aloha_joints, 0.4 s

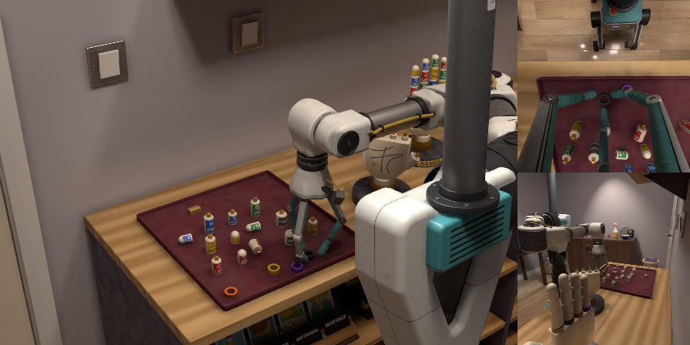R joints 88 48 -88 137 83 -91 30, 441 -120 18, -1 0 -100, 53 85 0, 34, tips 0 -23 199, 20 12 199, -20 12 199. Torso joints 263. Base. Camera -454 647 873, 71 -51 -49, -59 -81 -1
[1.528, 0.846, -1.534, 2.389, 1.442, -1.595, 0.530, 0.19, 0.000, -0.023, 0.199, 0.020, 0.012, 0.199, -0.020, 0.012, 0.199, 0.263, 0.000, 0.000, 0.000]

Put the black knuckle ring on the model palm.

[1.525, 0.848, -1.537, 2.391, 1.436, -1.593, 0.532, 0.14, 0.000, -0.018, 0.199, 0.016, 0.010, 0.199, -0.016, 0.010, 0.199, 0.263, 0.000, 0.000, 0.000]
